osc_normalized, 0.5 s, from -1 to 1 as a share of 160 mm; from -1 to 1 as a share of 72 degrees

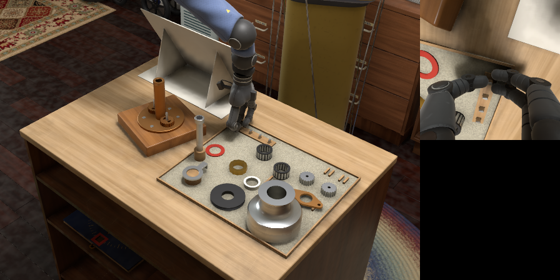R 582 -232 18, 1 -2 -100, -96 28 -2, 5, tips 0 -15 158, 15 12 159, -15 13 160. Base. Camera 2101 -10 1175, -77 -16 -62, -21 98 0

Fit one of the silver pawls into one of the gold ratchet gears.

[-0.003, -0.001, 0.031, 0.000, 0.000, 0.000, 0.99, 0.000, 0.000, 0.000, 0.000, 0.000, 0.000, 0.000, -0.007, 0.000, 0.000, 0.000, 0.000]
